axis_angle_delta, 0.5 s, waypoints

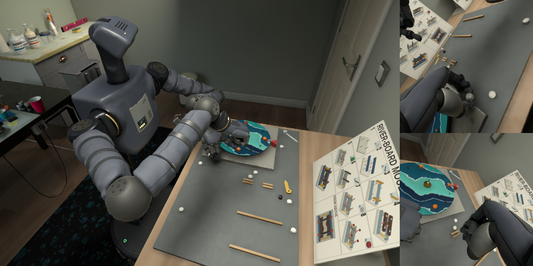R 507 -33 184, 0 0 -100, 76 65 0, 0, tips 21 44 80, 17 48 124, 6 44 75, -10 40 66, -23 39 60. L 395 28 57, 0 1 -100, -85 53 1, 8, tips 15 -36 123, 24 -60 125, 6 -58 124, -10 -40 61, -21 -40 55. Base. Camera 609 -623 742, -28 72 -64, 95 32 -5

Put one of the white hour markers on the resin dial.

right position: 0.0 0.1 0.0; thumb: 0.0 0.0 0.0; index: 0.0 0.0 0.0; middle: 0.0 0.0 0.0; ring: 0.0 0.0 0.0; little: 0.0 0.0 0.0
left position: 2.4 8.8 3.2; rotation: 0.00 0.00 -1.00 7.2; gripper: 0.0; thumb: 0.2 -1.4 -0.5; index: -0.1 0.8 -0.3; middle: 0.0 0.7 -0.3; ring: 0.0 0.0 -0.3; little: 0.0 -0.1 -0.3
base: 0.0 0.0 0.0
